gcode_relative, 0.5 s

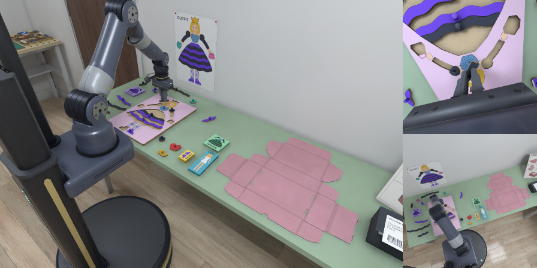R 534 113 72, 0 -1 -100, -5 100 -1, 10. Base. Camera -288 -776 763, 63 48 -61, 62 -79 2

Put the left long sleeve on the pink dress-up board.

G91 G1 X-21.7 Y68.0 Z-20.5 A-0.2 B-0.1 C-1.6 S0.0
